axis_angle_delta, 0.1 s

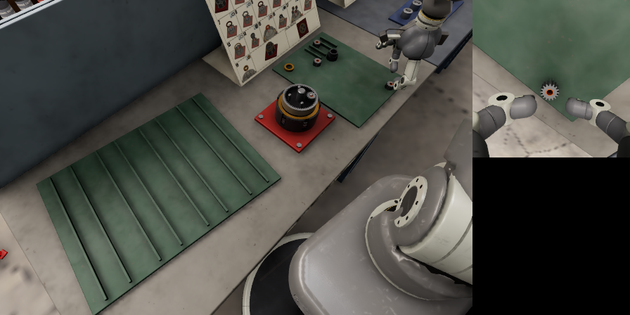R 368 -484 51, 0 0 -100, 73 -68 0, 32, tips 0 -29 157, 30 125 157, 0 26 160, -30 125 157. Base. Camera 137 269 670, 41 -29 -86, -60 -80 -2

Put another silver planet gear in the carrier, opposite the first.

position: -0.1 0.0 -0.8; rotation: -0.94 0.29 -0.18 0.1; gripper: 3.2; thumb: 0.0 0.0 0.0; index: 0.0 0.0 0.0; middle: 0.0 0.0 0.0; ring: 0.0 0.0 0.0
base: 0.0 0.0 0.0
